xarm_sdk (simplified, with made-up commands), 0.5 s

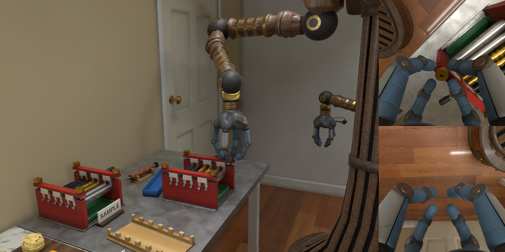R 421 -357 725, 0 -1 -100, 32 95 -1, 31, tips 0 -25 178, 26 0 179, 0 26 178, -26 0 179. L 205 580 909, 0 0 -100, -51 86 0, 40, tips 0 30 179, 30 0 179, 0 -30 179, -30 0 179. Base. Camera -685 1362 1309, 81 -54 -23, -56 -83 -3
right.set_servo_cartesian([420.6, -357.1, 725.2, -179.6, 0.2, 161.2])
right.set_gripper_position(136)
right.move_thumb(0.0, -25.3, 178.5)
right.move_index(26.4, 0.4, 178.9)
right.move_middle(-0.3, 25.5, 178.4)
right.move_ring(-26.1, 0.2, 178.5)
left.set_servo_cartesian([205.2, 579.6, 909.1, 179.9, 0.0, -149.6])
left.set_gripper_position(175)
left.move_thumb(0.0, 30.0, 179.2)
left.move_index(29.7, -0.3, 179.1)
left.move_middle(0.0, -29.8, 179.3)
left.move_ring(-29.9, 0.3, 179.1)
base.move(0.0, 0.0, 0.0)

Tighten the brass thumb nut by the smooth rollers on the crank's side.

right.set_servo_cartesian([420.7, -357.0, 725.2, -179.6, 0.2, 161.2])
right.move_thumb(0.0, -25.6, 178.4)
right.move_index(26.7, 0.0, 179.1)
right.move_middle(-0.3, 25.4, 178.4)
right.move_ring(-26.0, -0.3, 178.7)
left.set_servo_cartesian([205.6, 579.6, 908.3, 179.9, 0.0, -149.7])
left.set_gripper_position(53)
left.move_thumb(0.0, 15.0, 179.3)
left.move_index(15.2, -0.3, 179.3)
left.move_middle(0.0, -15.4, 179.5)
left.move_ring(-15.4, 0.3, 179.3)
